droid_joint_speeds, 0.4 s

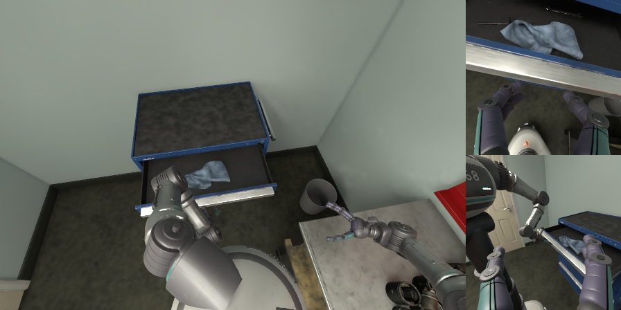R joints 102 38 38 81 25 -80 -41, 320 -96 348, -34 94 -7, 94 34 -1, 83, tips 0 -50 96, 8 49 97, -8 49 97. L joints 50 48 51 119 -2 100 72, 199 271 103, 53 53 -67, 77 -64 10, 44, tips 0 28 96, 8 -27 97, -8 -28 97. Torso joints 552. Camera 38 40 926, 45 31 -84, 57 -82 0

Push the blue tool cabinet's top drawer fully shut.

[0.00, 0.00, 0.00, 0.00, 0.00, 0.00, 0.00, 0.00, 0.000, 0.000, 0.000, 0.000, 0.000, 0.000, 0.000, 0.000, 0.000, -0.13, -0.16, 0.00, -0.54, 0.01, -0.36, 0.11, 0.46, 0.000, 0.000, 0.000, 0.000, 0.000, 0.000, 0.000, 0.000, 0.000, 0.000]
